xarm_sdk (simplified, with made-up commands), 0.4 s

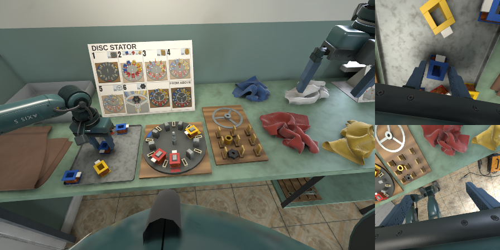R 390 -366 298, 0 0 -100, -25 -97 0, 110. L 494 254 33, 0 0 -100, 11 99 0, 45. Base. Camera 109 -9 507, 69 -7 -72, -11 -99 0
right.set_servo_cartesian([390.3, -365.6, 297.6, -179.7, 0.0, -14.3])
right.set_gripper_position(850)
left.set_servo_cartesian([494.0, 254.2, 33.0, -179.8, 0.2, 173.5])
left.set_gripper_position(349)
base.move(0.0, 0.0, 0.0)

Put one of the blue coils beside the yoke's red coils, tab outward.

left.set_servo_cartesian([494.4, 253.9, 30.7, -179.8, 0.1, 173.6])
left.set_gripper_position(171)
base.move(-0.1, -0.1, 0.0)
